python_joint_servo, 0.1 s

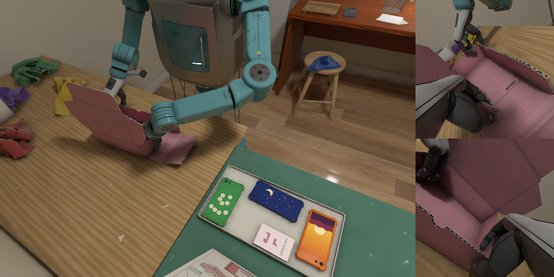R joints 26 17 -36 126 -7 -101 39, 455 -142 51, 5 -9 -99, 100 -7 6, 19, tips 16 20 123, 18 57 119, 6 51 70. L joints 72 30 -76 79 95 -59 -50, 521 82 25, 0 0 -100, -3 100 0, 7, tips 16 -38 123, 21 -57 124, 4 -64 124. Torso joints 270. Base. Camera 879 545 664, -56 -36 -75, -48 87 -6
right.servo_j([0.446, 0.290, -0.633, 2.198, -0.115, -1.771, 0.676])
right.gripper.move(0.019)
right.move_thumb(0.016, 0.020, 0.123)
right.move_index(0.018, 0.057, 0.119)
right.move_middle(0.006, 0.051, 0.070)
left.servo_j([1.264, 0.524, -1.326, 1.370, 1.658, -1.037, -0.878])
left.gripper.move(0.007)
left.move_thumb(0.016, -0.038, 0.123)
left.move_index(0.021, -0.057, 0.124)
left.move_middle(0.004, -0.064, 0.124)
torso.move(0.270)
base.move(0.000, 0.000, 0.000)

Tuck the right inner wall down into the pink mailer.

right.servo_j([0.430, 0.291, -0.622, 2.141, -0.087, -1.745, 0.680])
right.gripper.move(0.004)
right.move_thumb(0.018, 0.041, 0.118)
right.move_index(0.018, 0.056, 0.119)
right.move_middle(0.006, 0.049, 0.068)
left.servo_j([1.265, 0.492, -1.336, 1.370, 1.621, -1.010, -0.808])
left.gripper.move(0.000)
left.move_thumb(0.018, -0.057, 0.114)
left.move_index(0.020, -0.045, 0.119)
left.move_middle(0.005, -0.057, 0.122)
torso.move(0.269)
